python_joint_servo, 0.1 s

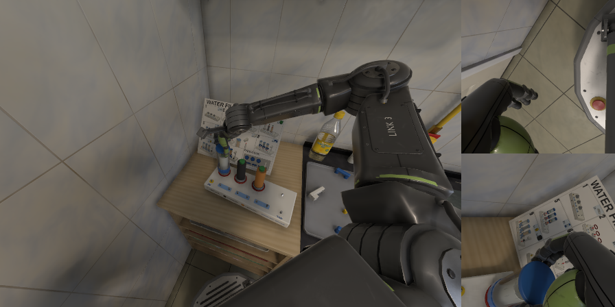R joints 113 46 -123 112 61 -57 78, 520 -196 1017, -1 -1 -100, 100 -1 -1, 49, tips 15 14 124, 24 78 125, 7 78 126, -10 43 56, -22 42 51. L joints 23 28 -122 58 59 -36 102, 28 257 487, -76 -24 -61, -39 -59 71, 96, tips 15 12 123, 21 -106 124, 4 -106 125, -13 -107 122, -28 -104 102. Torso joints 474. Base. Head -25 45. Camera 96 -35 1445, 64 -30 -71, -42 -91 0
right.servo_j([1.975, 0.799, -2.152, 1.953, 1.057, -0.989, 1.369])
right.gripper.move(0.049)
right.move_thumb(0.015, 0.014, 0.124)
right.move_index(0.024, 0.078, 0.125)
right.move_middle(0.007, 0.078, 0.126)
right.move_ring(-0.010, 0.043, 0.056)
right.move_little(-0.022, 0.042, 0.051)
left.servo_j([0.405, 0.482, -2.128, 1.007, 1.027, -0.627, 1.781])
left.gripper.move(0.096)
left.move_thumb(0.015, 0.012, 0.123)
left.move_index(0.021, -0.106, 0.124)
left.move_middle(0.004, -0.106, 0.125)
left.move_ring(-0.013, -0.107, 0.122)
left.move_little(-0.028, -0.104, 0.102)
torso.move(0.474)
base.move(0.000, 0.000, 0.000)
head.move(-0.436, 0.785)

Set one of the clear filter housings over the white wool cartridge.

right.servo_j([1.967, 0.801, -2.152, 1.954, 1.045, -0.987, 1.375])
right.gripper.move(0.034)
right.move_thumb(0.017, 0.036, 0.120)
right.move_index(0.023, 0.067, 0.123)
right.move_middle(0.006, 0.066, 0.122)
right.move_ring(-0.011, 0.042, 0.056)
base.move(0.000, 0.000, 0.001)
head.move(-0.434, 0.785)
